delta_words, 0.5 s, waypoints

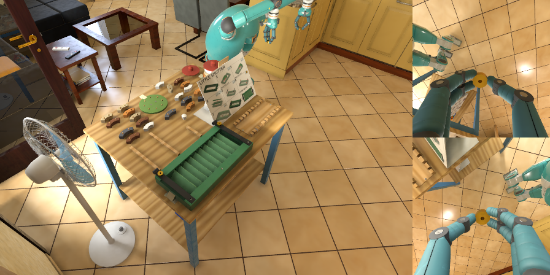R 404 831 1603, 1 100 -1, -31 1 95, 17, tips 0 -17 145, 12 17 146, -12 17 146. L 700 894 1915, 0 100 1, 96 0 -27, 17, tips 0 18 145, 12 -16 146, -12 -18 146. Base. Camera 1122, 0 74 67, 100 0 0

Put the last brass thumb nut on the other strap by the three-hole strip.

R near 1 tipaway 0 close 15t500508497i500494498m500493498 L near 1 close 15t500490496i500508497m500509497 B659552413
